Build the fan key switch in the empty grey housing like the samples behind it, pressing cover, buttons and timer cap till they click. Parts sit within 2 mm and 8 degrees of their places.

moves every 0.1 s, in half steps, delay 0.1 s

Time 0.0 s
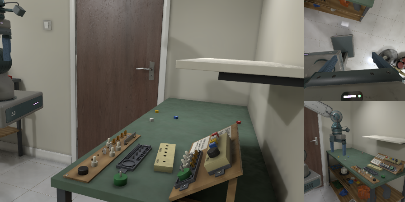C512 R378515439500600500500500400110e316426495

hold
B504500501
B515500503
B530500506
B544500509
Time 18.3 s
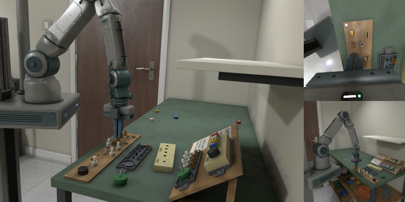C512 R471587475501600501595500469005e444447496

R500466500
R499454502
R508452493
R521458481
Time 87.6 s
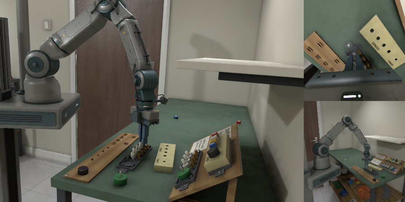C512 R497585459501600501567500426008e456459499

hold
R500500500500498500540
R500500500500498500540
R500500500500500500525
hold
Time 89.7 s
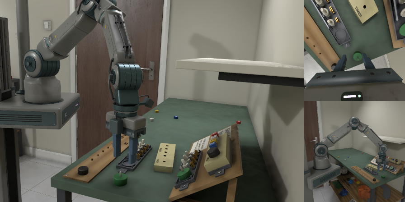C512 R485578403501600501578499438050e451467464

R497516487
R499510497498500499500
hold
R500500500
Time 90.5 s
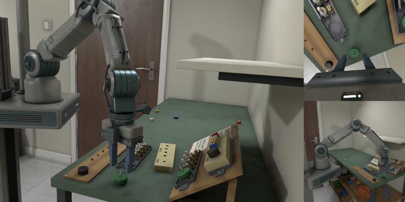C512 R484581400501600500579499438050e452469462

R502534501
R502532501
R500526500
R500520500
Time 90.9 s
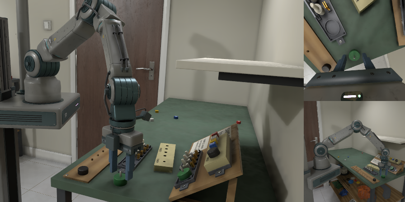C512 R484586400501600500579499438050e453471461

hold
R500504500
hold
hold
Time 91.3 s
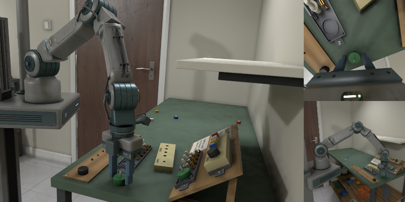C512 R484589400501600500579499438050e453473460

R500500500500500500477
hold
hold
hold
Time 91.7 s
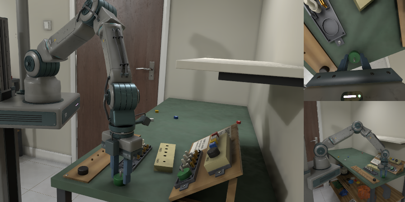C512 R484589400501600500579499438036e453473460

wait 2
R500490500e503498508
R500476500
R502458501
R499442502
R501436516
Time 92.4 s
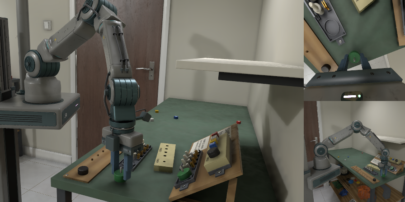C512 R484585400501600500579499438036e453471462

R503444542
R511464575
R514482604e500458570
R514500608e505468570
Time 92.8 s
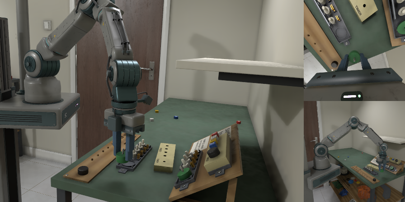C512 R485574410502600500579499438036e450460473

R512516591
R507534557
R502550526
R501554507
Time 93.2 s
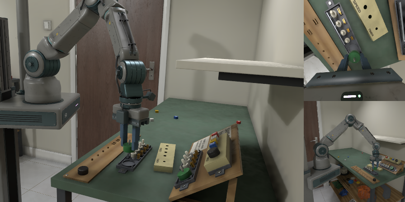C512 R487577426501600500579499439036e451458480

R500546500
R500528500
R500512500
hold
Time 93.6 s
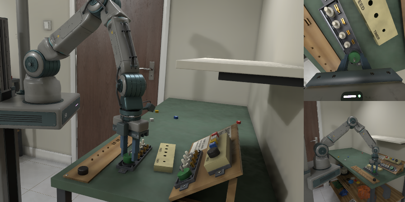C512 R487586427501600500579499438036e454462477

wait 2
R498500499
R498502499
R498506499
R500508500
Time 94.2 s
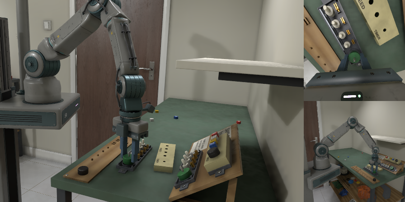C512 R487586427501600500579499438036e454463477

R500508500
R500506500
hold
hold
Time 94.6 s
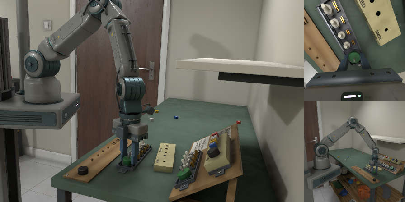C512 R487588427501600500579499438036e455464476

hold
R500500500500498500537
hold
R500500500500500500500
R502500501
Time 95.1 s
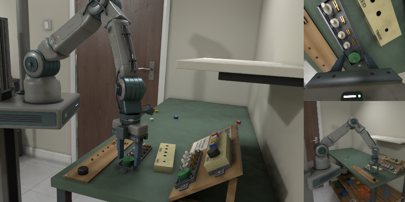C512 R487588427501600500579499439073e455464476

R502490501
R500474500
R500458500
R502450501500498500500
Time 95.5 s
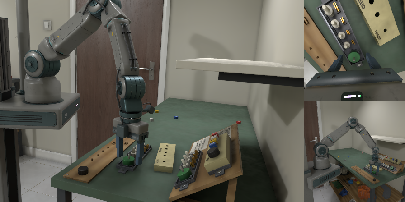C512 R487586427501600500579499439073e454462477

R520452510500490500500e493480526
R546462524500480500500
R577476539500466500500
R596488549499452502500
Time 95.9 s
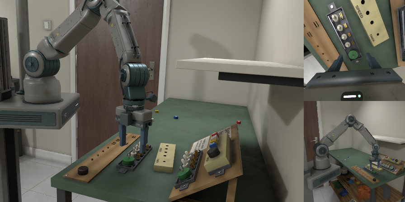C512 R491577429502600500583499444073e452458481

R601500552500448500500
R599510553500452500500
R578520540500462500500
R552530526500476500500
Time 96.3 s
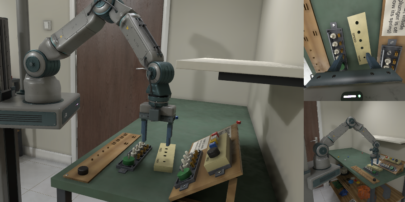C512 R512576440501600500597499477073e459465485

R527534514501488498500e521530502
R511534505
R504526502
R498514499500500500500
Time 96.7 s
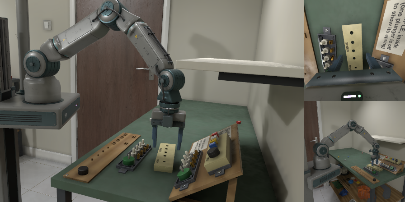C512 R518583444501600501599499486073e462470485

hold
hold
hold
R501512498
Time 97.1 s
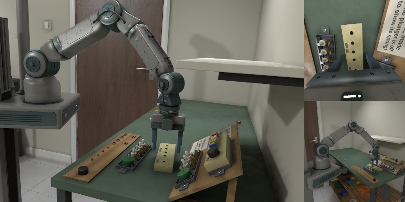C512 R517584443501600501599499486073e462470485

R500524500
R500528500
R500522500
R500512500
